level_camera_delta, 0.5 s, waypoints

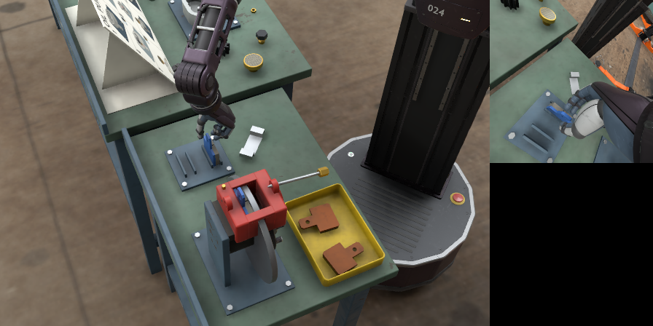R -81 1079 861, -35 93 -14, 85 37 37, 22, tips 13 21 104, 20 55 105, 5 56 105, -8 34 55, -18 33 50. Base. Camera 1952, 0 81 59, 100 0 0

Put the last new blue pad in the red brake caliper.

R500507500499500500485t500507500i500491500m500491500r500500500l500500500 B500500500
